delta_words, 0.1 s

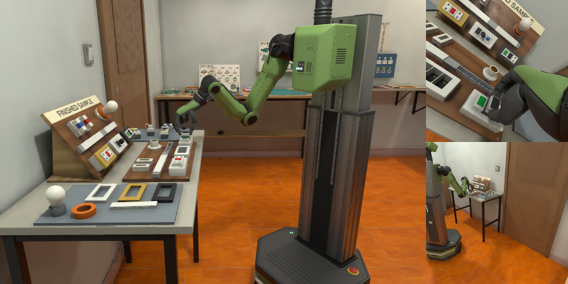R -120 324 1256, -3 100 3, -100 -3 1, 26, tips 15 26 124, 24 67 125, 6 68 125, -10 43 56. Base. Camera 1200, 0 28 96, 100 1 0

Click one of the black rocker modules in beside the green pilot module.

R down 4 tipaway 0 close 15t503527491i498485495m499488495r500500500 B500500500
